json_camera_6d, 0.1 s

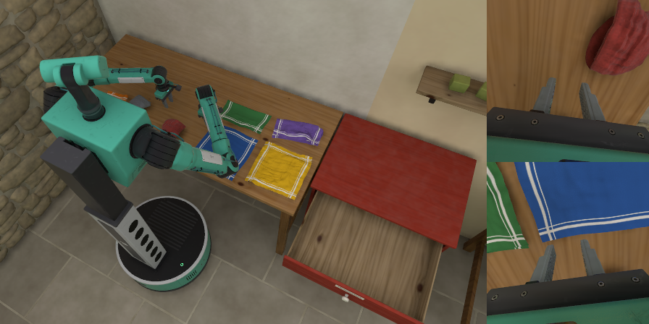R -178 -220 1876, 3 53 85, -47 76 -45, 39. L -409 -324 1943, 4 52 85, -47 77 -44, 37. Base. Camera 2385, -4 -52 -85
{"right": {"position": [-0.178, -0.220, 1.876], "rotation": [0.884, 0.380, -0.272, -0.466, 0.760, -0.453], "gripper": 0.039}, "left": {"position": [-0.409, -0.324, 1.943], "rotation": [0.884, 0.380, -0.272, -0.465, 0.766, -0.444], "gripper": 0.037}, "base": [0.000, 0.000, 0.000]}

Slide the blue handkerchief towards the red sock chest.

{"right": {"position": [-0.180, -0.221, 1.876], "rotation": [0.884, 0.379, -0.273, -0.466, 0.760, -0.453], "gripper": 0.039}, "left": {"position": [-0.411, -0.325, 1.944], "rotation": [0.885, 0.378, -0.272, -0.464, 0.767, -0.443], "gripper": 0.037}, "base": [0.000, -0.009, 0.000]}
